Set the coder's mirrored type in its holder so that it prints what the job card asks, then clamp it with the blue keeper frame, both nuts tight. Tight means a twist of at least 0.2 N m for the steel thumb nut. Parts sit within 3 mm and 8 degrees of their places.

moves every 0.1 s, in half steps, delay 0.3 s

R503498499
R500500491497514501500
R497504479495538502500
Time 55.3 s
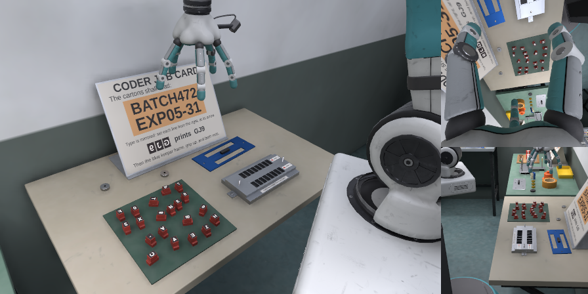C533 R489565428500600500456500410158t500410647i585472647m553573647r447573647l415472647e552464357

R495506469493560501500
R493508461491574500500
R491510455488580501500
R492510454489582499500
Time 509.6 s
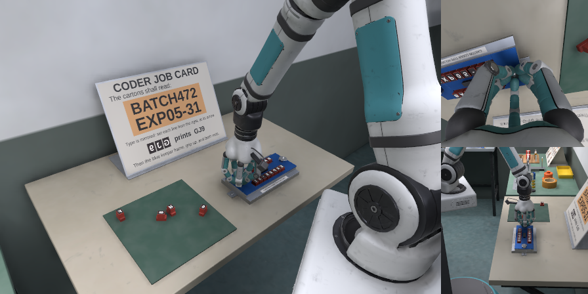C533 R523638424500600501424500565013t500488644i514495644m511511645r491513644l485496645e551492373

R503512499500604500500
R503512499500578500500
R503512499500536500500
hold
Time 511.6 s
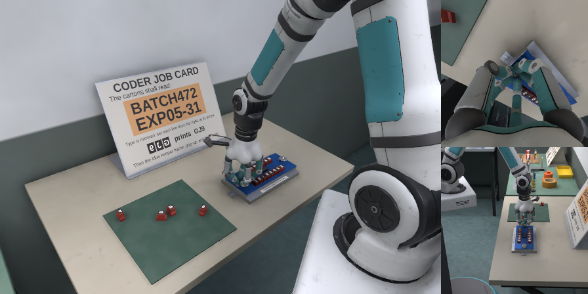C533 R523638424499600501587500550015t500488644i514491645m516508645r496516644l486501645e551492373

R503498504t500492502i503502500m499504499r495501501l496495500
R504494502t500488503i508501502m502508501r493505503l491494502
R502492501t500487504i510501502m502510502r491505503l490493502
Rt500493502i507501502m499509502r493503502l494494502
Rt500499501l498497501
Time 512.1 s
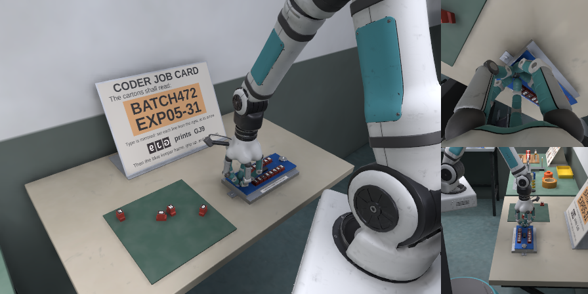C533 R523637425500600500587500549016t500485644i514491644m514509644r494515644l484499644e551492372

Rt500501500i500501500
Rt500500499i501500500m500501500
R503482499t500496499i504498500m503503500r497503500l496499500
R503460499t500492500i507497500m505506500r495506500l493498500
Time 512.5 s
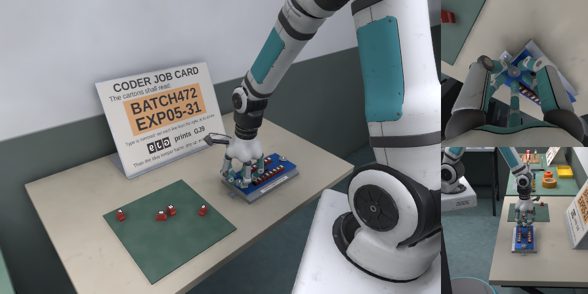C533 R523637425500600500587500549032t500476647i523493647m514519646r486519647l477493647e551491372

R509444504500492500500t500490500i510497500m506508500r494509500l490497500
R517438511500480500500t500489500i511497500m507510500r493510500l489496500
R529432523498462499500t500489500i511496500m507510500r493510500l489496500
R541430534498444499500t500492500i509497500l491497500
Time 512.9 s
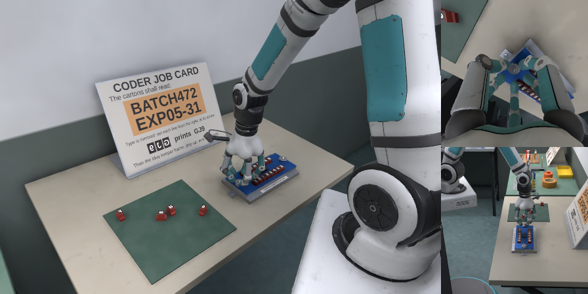C533 R523631425500600501587500550042t500470646i527491646m517523646r483523647l473491647e554489367

R546432538500438500500
R547438536500440500500
R537450529500450500500r499501500
R528464520499464497500
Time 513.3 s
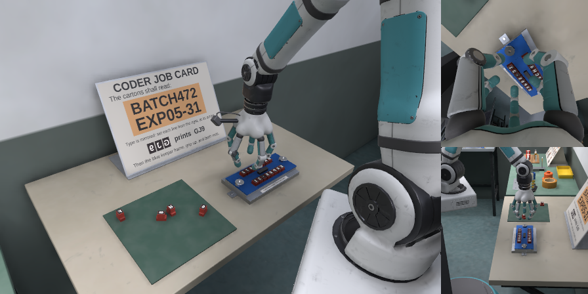C533 R530617430500600500566500575067t500458646i539487646m524533646r476533647l461487647e561485360

R516480512499480497500
hold
R500498500
hold
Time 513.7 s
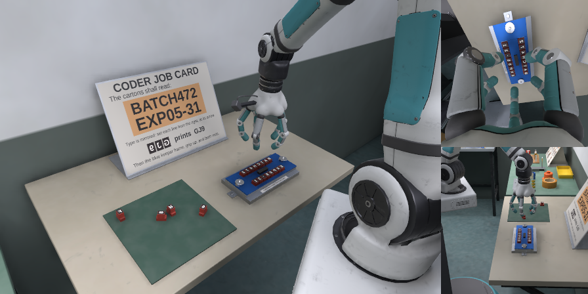C533 R537607436500600500539500592069t500457646i541487646m525534646r475535647l459487647e563484358

hold
hold
hold
hold
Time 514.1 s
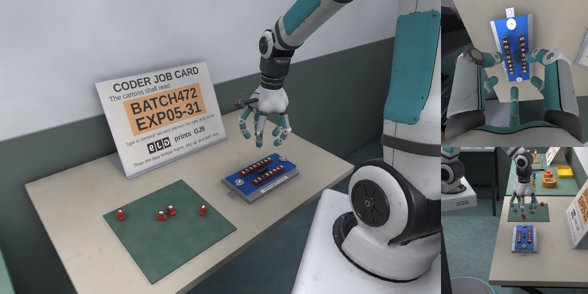C533 R537607436500600500538500593069t500457646i541487646m525534646r475535647l459487647e563484358

hold
hold
hold
hold
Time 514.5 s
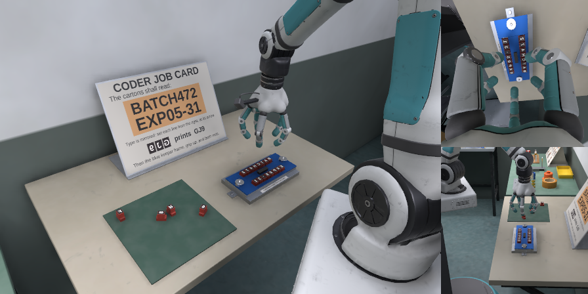C533 R537607436500600500538500593069t500457646i541487646m525534646r475535647l459487647e563484358

hold
hold
hold
hold
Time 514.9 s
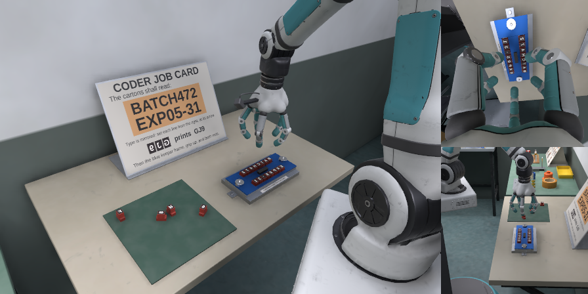C533 R537607436500600500538500593069t500457646i541487646m525534646r475535647l459487647e563484358

done
